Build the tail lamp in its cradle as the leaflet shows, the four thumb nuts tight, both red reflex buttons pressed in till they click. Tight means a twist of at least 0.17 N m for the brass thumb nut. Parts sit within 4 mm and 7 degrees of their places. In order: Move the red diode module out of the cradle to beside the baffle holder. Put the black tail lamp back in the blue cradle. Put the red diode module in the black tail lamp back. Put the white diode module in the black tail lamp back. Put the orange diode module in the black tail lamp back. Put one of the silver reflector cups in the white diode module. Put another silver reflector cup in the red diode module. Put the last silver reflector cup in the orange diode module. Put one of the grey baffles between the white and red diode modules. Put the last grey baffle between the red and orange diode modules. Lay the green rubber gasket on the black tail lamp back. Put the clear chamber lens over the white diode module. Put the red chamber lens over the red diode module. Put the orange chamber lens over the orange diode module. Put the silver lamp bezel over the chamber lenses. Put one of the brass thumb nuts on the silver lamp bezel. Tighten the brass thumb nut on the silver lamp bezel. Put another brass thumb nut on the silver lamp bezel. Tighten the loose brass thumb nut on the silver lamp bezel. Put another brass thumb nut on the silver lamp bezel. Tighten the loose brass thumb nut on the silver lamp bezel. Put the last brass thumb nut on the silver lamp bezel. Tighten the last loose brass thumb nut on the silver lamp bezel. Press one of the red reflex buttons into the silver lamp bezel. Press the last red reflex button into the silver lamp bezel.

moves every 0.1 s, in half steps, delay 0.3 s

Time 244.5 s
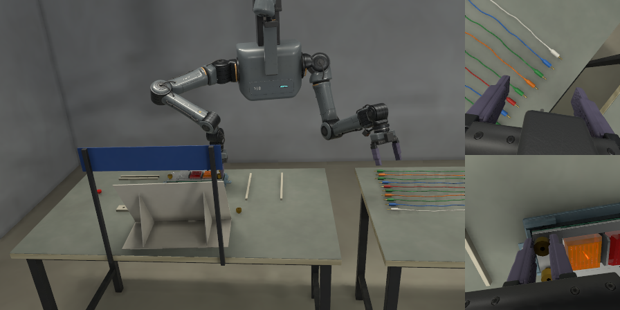C524 R466729701500600501405500530023e405625724 L651698645516591461407500462094e612692739

R500500500501608502500e502504499
R500500500501608502500
R500500500500608500500
R500500500500608500500e501502502
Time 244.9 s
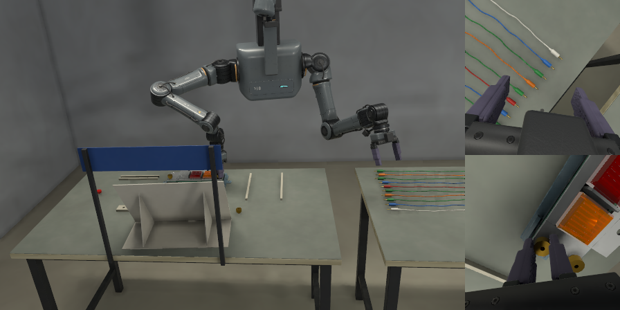C524 R466729702500600501459499591023e404627725 L651698645516591461407500462094e612692739

R500500500501608502500
R500500500501608502500
R500500500500608500500
R500500500500608500500e499502503
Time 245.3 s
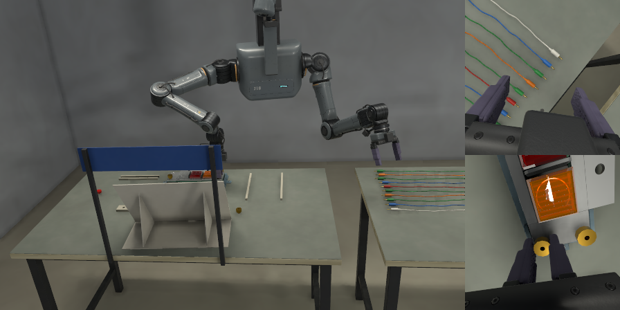C524 R466729702500600501539499592023e404628725 L651698645516591461407500462094e612692739

R500500500500608500500
R500500500500610500500
R500500500501604502515
R500500500501578502508
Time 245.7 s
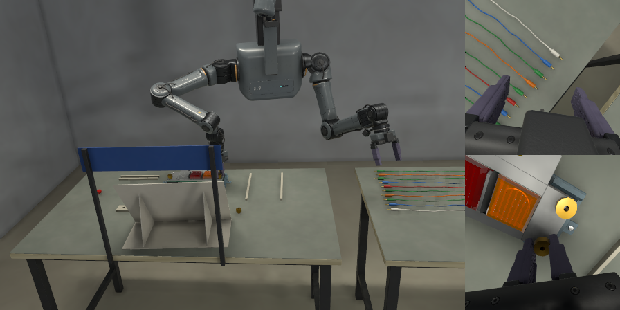C524 R466729702500600501594500533023e404629726 L651698645516591461407500462094e612692739

R500500500500548500500e501496497
R500500500500522500500
hold
R500500500500500500500
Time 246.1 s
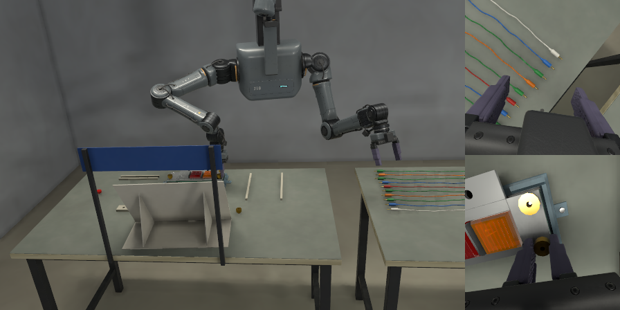C524 R466729702500600501596500474038e404629726 L651698645516591461407500462094e612692739

R500500500
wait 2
R500500500500474500500
R500500500500444500500
R500500500500418500500
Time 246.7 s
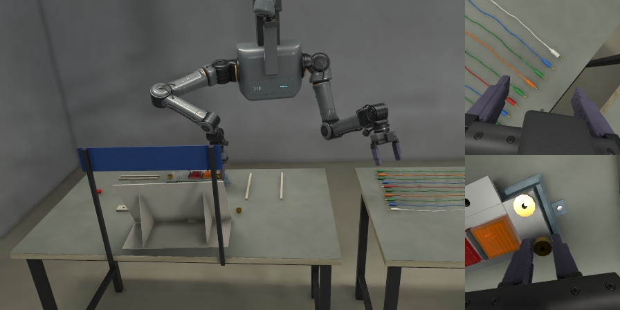C524 R466729702500600501596500471031e404629726 L651698645516591461407500462094e612692739

R500500500500400500500
R500500500499394498500
R500500500499392498500e501490497
R500500500500392500500
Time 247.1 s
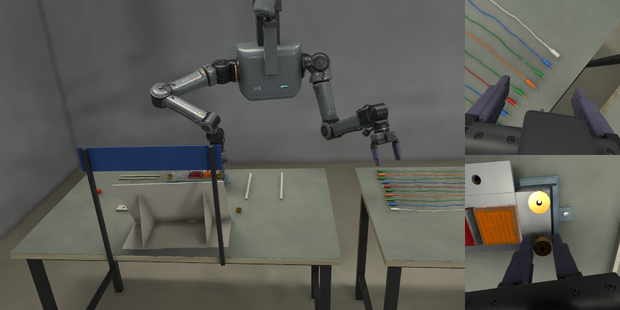C524 R466729702500600501598500519031e404629726 L651698645516591461407500462094e612692739

R500500500500392500500
R500500500500392500500
R500500500500392500500e504494494
R500500500500392500500
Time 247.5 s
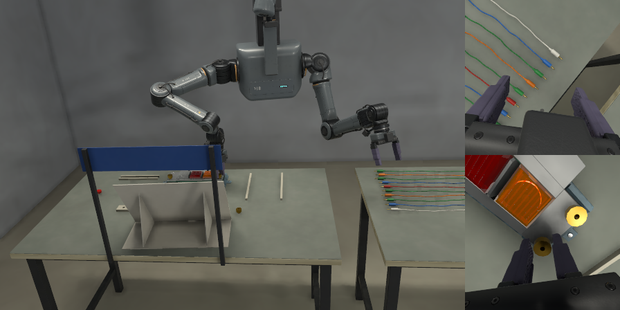C524 R466729701500600500552500585031e404628725 L651698645516591461407500462094e612692739

R500500500500392500500
R501500502500392500500e500492496
R500500500500392500500
R499500498499392498500
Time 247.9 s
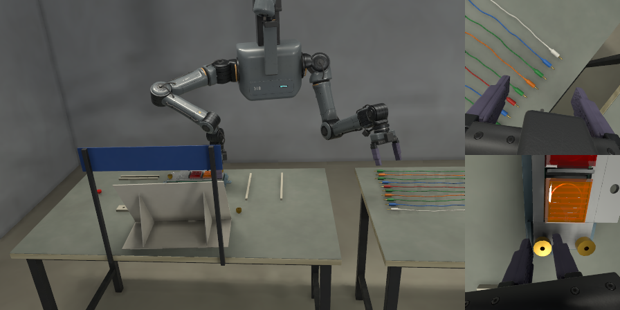C524 R466729701500600501472499596031e405627724 L651698645516591461407500462094e612692739

R500500500502392499500
R501500502500392500500e500492496
R500500500499392498500
R500500500500392500500
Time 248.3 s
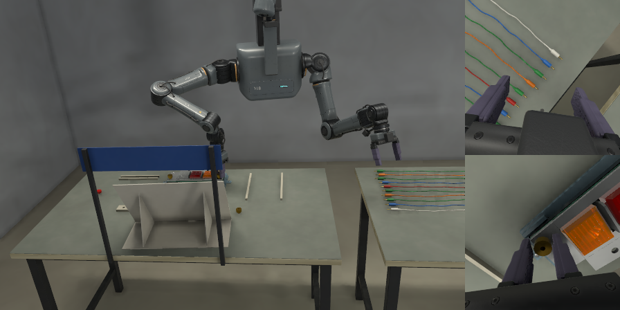C524 R466729701500600500415500553031e405626724 L651698645516591461407500462094e612692739

R500500500500392500500e502494495
R500500500499392498500
R500500500500392500500
R500500500500392500500e501488493
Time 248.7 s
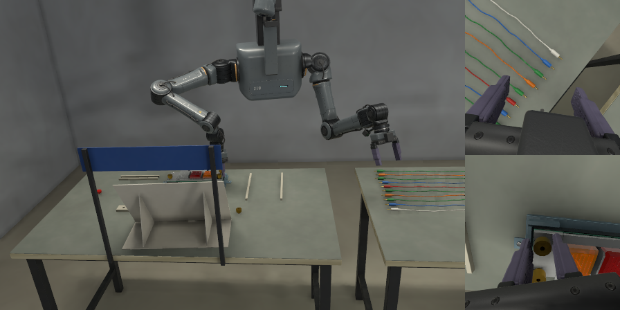C524 R466729702500600501407500463031e405624723 L651698645516591461407500462094e612692739

R500500500502392499500
R499498498500392500500
R500500500499392498500
R500500500499394498500
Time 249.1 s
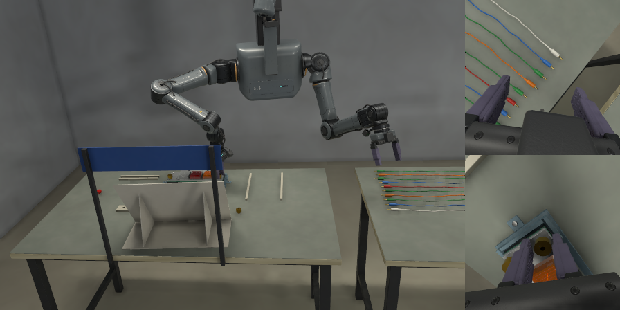C524 R466729702500600501465501406031e406622722 L651698645516591461407500462094e612692739

R500500500500398500485e503488492
R500500500500422500500
R500500500500456500500
R500500500500504500500
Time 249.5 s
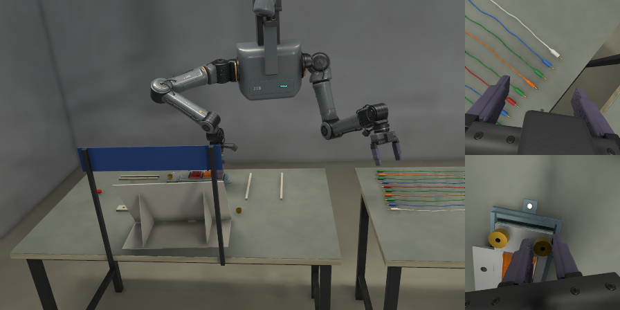C524 R466729702500600500545500411031e406621721 L651698645516591461407500462094e612692739

R500500500500548500500
R500500500500580500500
R500500500500600500500
R500500500500606500500e499504503
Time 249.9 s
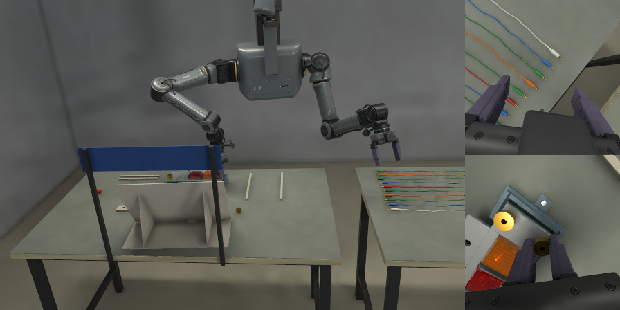C524 R466729702500600500560500420024e406621721 L651698645516591461407500462094e612692739

R500500500501608502500
R500500500501608502500
R500500500500608500500
R500500500500608500500e497502504
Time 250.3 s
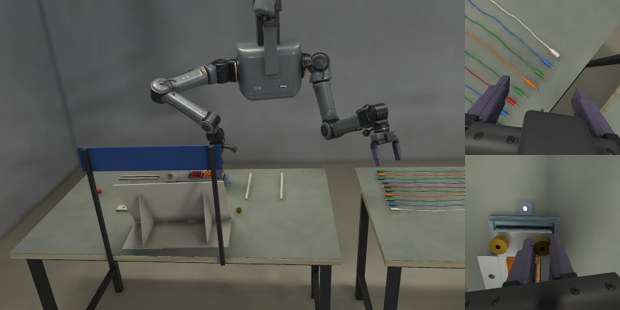C524 R466729702500600500489500401024e406623722 L651698645516591461407500462094e612692739

R500500500500608500500
R500500500500608500500
R500500500500608500500
R500500500501608502500e501502497
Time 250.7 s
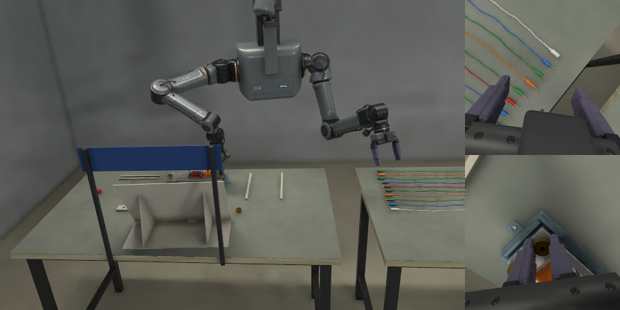C524 R466729702500600501419500441023e405624723 L651698645516591461407500462094e612692739

R500500500501608502504
R500500500500610500500
R500500500500608500500
R500500500501608502500
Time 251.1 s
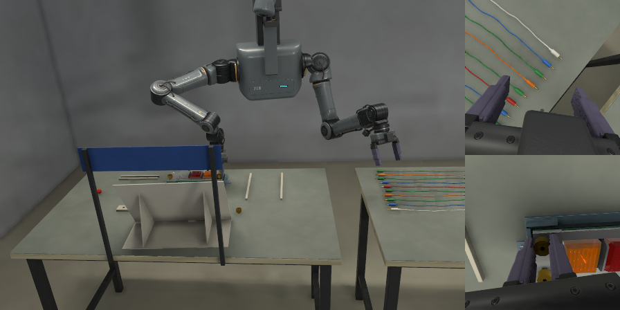C524 R466729701500600501402500520023e405625724 L651698645516591461407500462094e612692739

R500500500501608502500e500504500
R500500500501608502500
R500500500501608502500e499500498
R500500500500608500500
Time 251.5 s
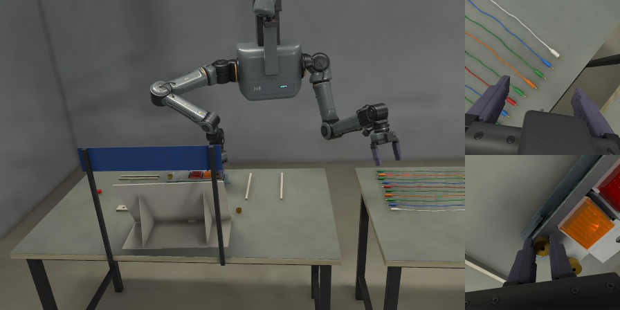C524 R466729701500600501449500586023e404627725 L651698645516591461407500462094e612692739

R500500500500608500500
R500500500501608502500
R500500500501608502500e499500498
R500500500500608500500
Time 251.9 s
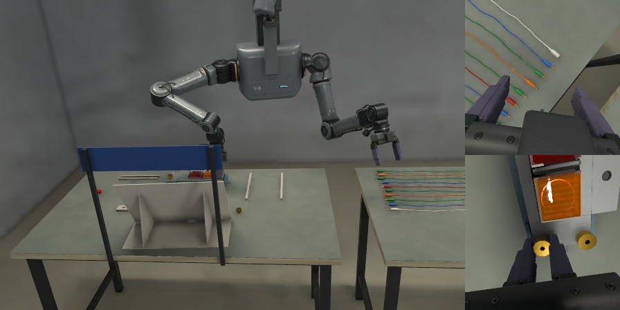C524 R466729701500600500530499595023e404628725 L651698645516591461407500462094e612692739

R500500500500608500500
R500500500500608500500
R500500500500604500515
R500500500500578500508e504500498
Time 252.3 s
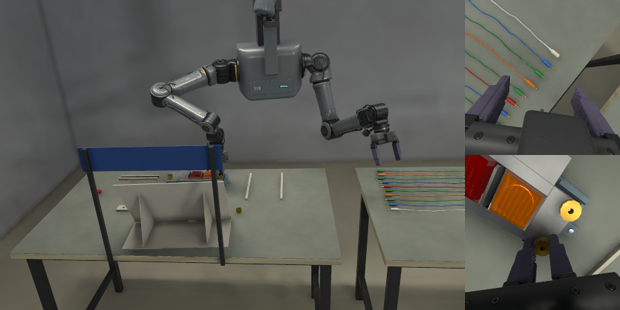C524 R466729701500600501590500543023e404629726 L651698645516591461407500462094e612692739

R500500500501548502500
R500500500500522500500
R500500500500506500500
hold
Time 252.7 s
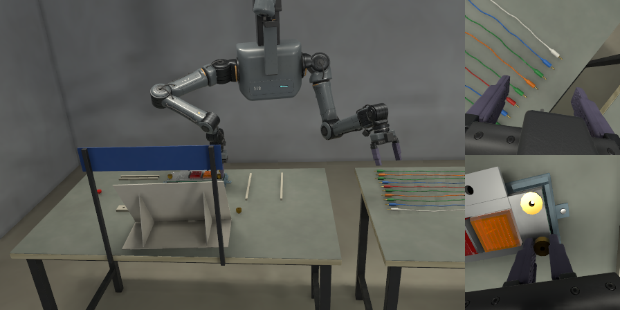C524 R466729701500600501597500477023e404629726 L651698645516591461407500462094e612692739

hold
R500500500500500500500
hold
hold
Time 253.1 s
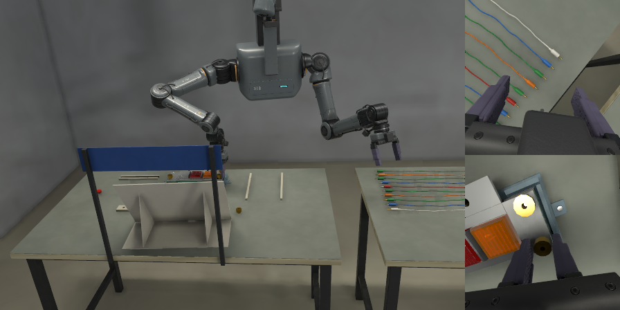C524 R466729701500600501596500471031e404630726 L651698645516591461407500462094e612692739

R500500500500474500500
R500500500500444500500
R500500500500418500500
R500500500500400500500
R500500500500394500500e500492496
R500500500499392498500
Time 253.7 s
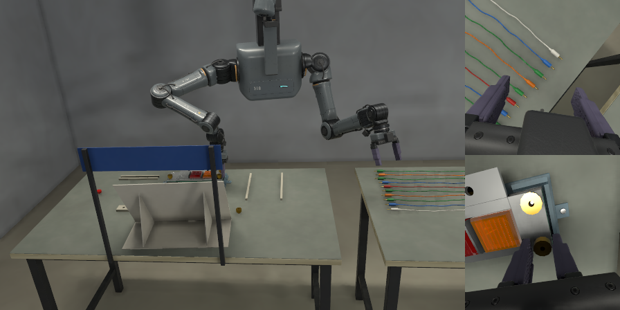C524 R466729702500600501600500500031e404630726 L651698645516591461407500462094e612692739

R502498499499392498500
R499500503500394500500e502492495
R500500500500392500500
R501500497500392500500
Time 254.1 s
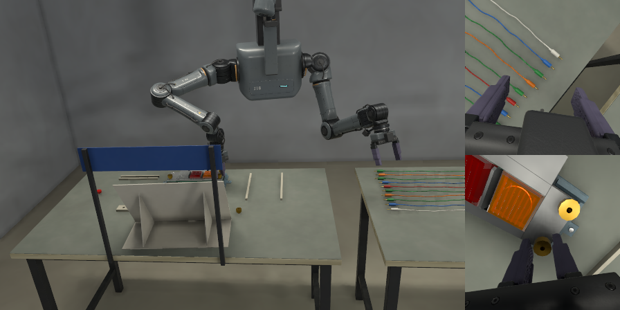C524 R466729701500600500569499573031e404628726 L651698645516591461407500462094e612692739

R500500500500392500500
R500500500500392500500
R500500500500392500500e501488493
R500500500500392500500
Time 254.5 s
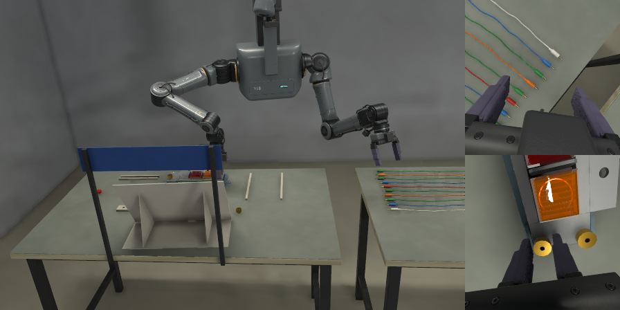C524 R466729701500600501493499600031e405627725 L651698645516591461407500462094e612692739

R500500500499392498500
R500500500500392500500
R498500501500392500500
R500500500502392499500e500492496
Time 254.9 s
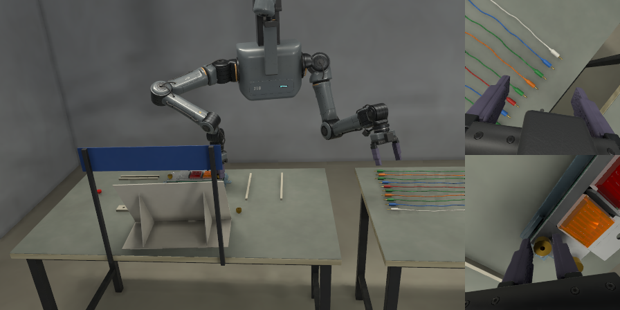C524 R466729701500600500421500562031e405626724 L651698645516591461407500462094e612692739

R500500500500392500500
R501498497499392498500
R501500502501392497500e501490497
R498500501500392500500
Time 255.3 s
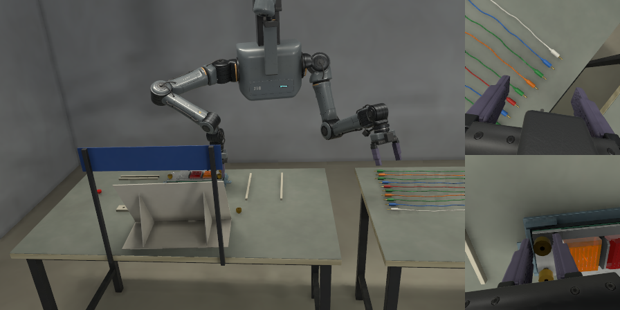C524 R466729702500600501401500484031e405625723 L651698645516591461407500462094e612692739

R499500498500392500500
R502500499500392500500
R500500500499392498500e501490497
R500500500499392498500
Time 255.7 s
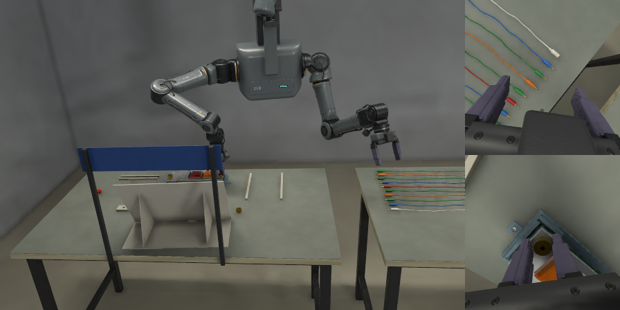C524 R466729702500600501446500416031e406623722 L651698645516591461407500462094e612692739

R500500500500392500500
R500500500500398500482
R500500500500422500500
R500500500500458500500
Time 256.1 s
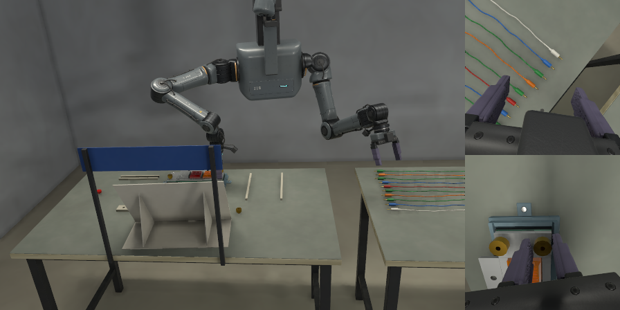C524 R466729701500600500526500403031e406622721 L651698645516591461407500462094e612692739

R500500500500504500500
R500500500500546500500e502500499
R500500500500578500500
R500500500500598500500
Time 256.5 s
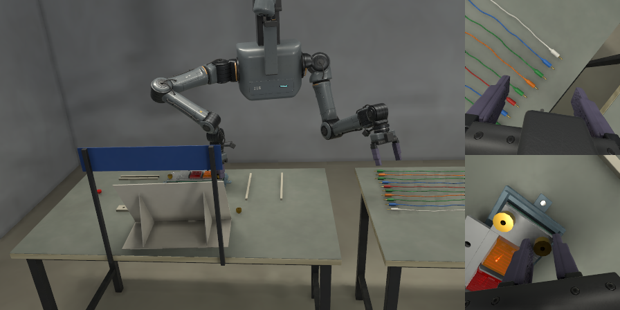C524 R466729701500600500566500425025e406622721 L651698645516591461407500462094e612692739

R500500500500606500500e499504503
R500500500500606500500
R500500500500604500500
R500500500500606500500
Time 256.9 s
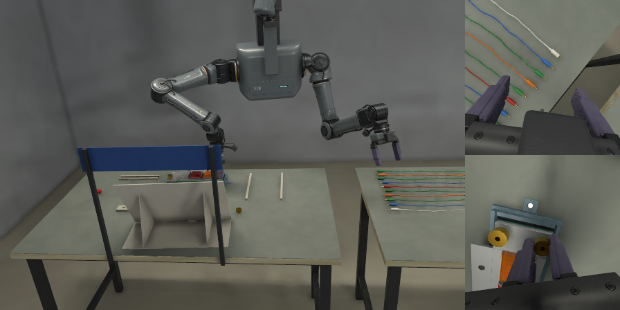C524 R466729701500600500510500400024e406622722 L651698645516591461407500462094e612692739

R500500500501606502500e502506499
R500500500501606502500
R500500500500606500500
R500500500500606500500e497502504
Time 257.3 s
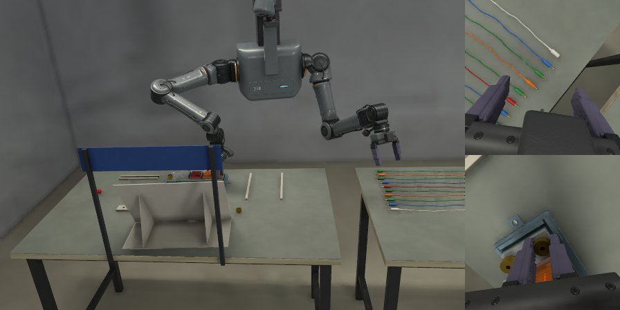C524 R466729701500600500434500425024e405624723 L651698645516591461407500462094e612692739

R500500500500606500500
R500500500500606500500
R500500500500606500500
R500500500501606502500e498504501
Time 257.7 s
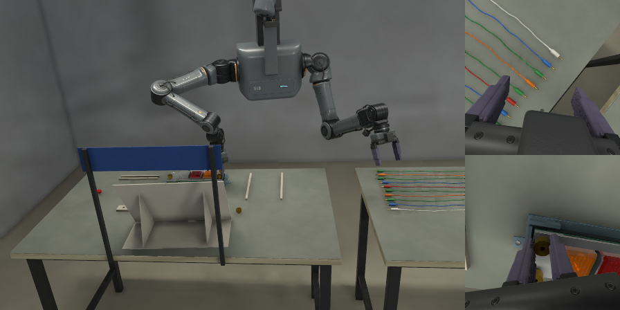C524 R466729701500600501400500496024e405625723 L651698645516591461407500462094e612692739

R500500500501606502500
R500500500501606502500
R500500500500606500500e501502502
R500500500500606500500
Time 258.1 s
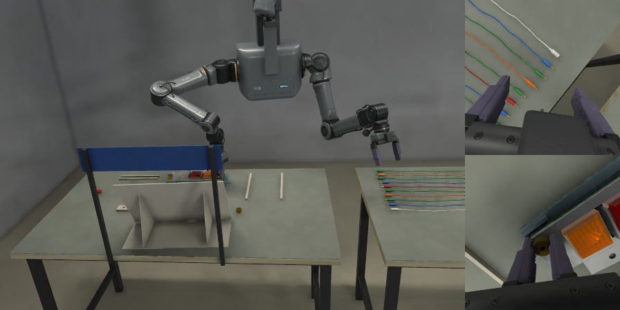C524 R466729701500600501429500570024e405627724 L651698645516591461407500462094e612692739

R500500500501606502500
R500500500501606502500
R500500500500606500500e501504502
R500500500500606500500
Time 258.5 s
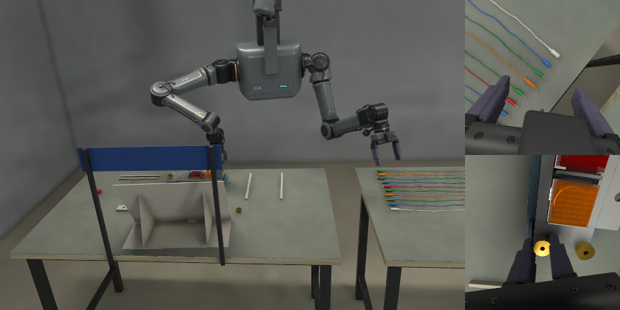C524 R466730701500600500502500600024e404628725 L651698645516591461407500462094e612692739

R500500500500606500500
R500500500500602500500e499502503
R498500501500578500500
R500500500500550500500
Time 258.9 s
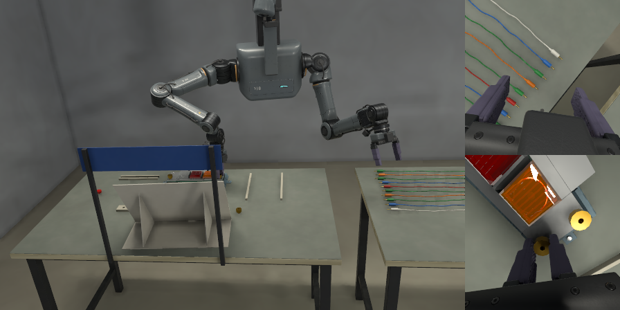C524 R466730701500600500574500567023e404629726 L651698645516591461407500462094e612692739

R500500500501524502500
R500500500500508500500
hold
hold
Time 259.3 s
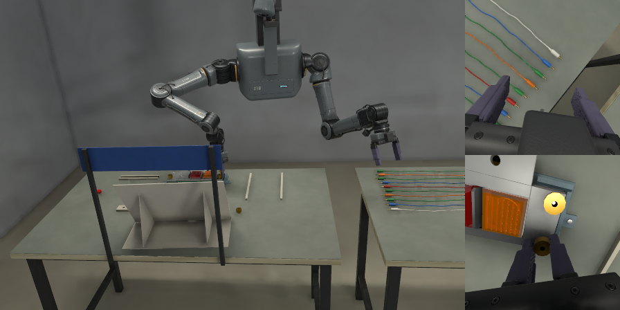C524 R466730702500600501597500523025e404629726 L651698645516591461407500462094e612692739

R500500500500524500500
R500500500500542500500
R500500500500530500500
hold
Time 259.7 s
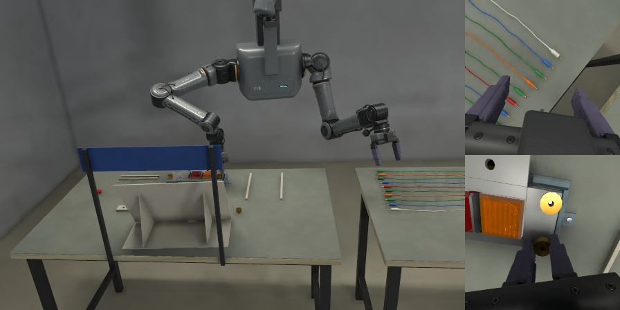C524 R466730702500600500598500519024e404629726 L651698645516591461407500462094e612692739

R500500500500502500500
hold
R500500500500500500514
R500500500500500500508
